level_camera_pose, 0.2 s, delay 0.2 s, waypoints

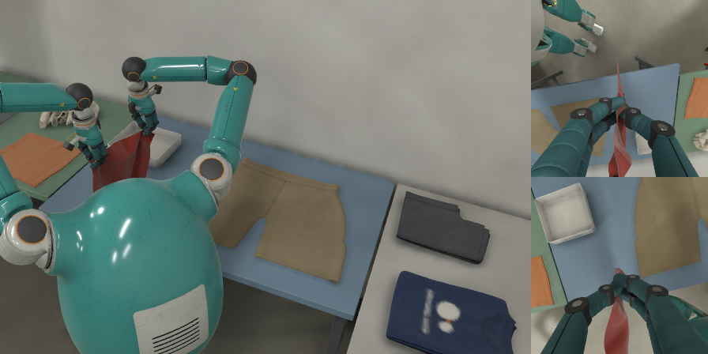R -287 978 1509, 7 98 20, 84 5 -55, 0, tips 0 -4 146, 12 0 146, -12 4 148. L -404 983 1326, 5 99 15, -83 -4 55, 0, tips 0 5 146, 12 -1 147, -12 -3 148. Base. Camera 2093, 5 60 80, 100 -9 0
R428744627507598520584505445000t500500500i500500500m500500500 L399746581505599515417496555000t500500500i500500500m500500500 B500500500

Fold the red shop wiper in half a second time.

R434745633503597524590507458001t500515492i500491495m500486493 L410746582500599515410493542000t500486492i500511495m500513494
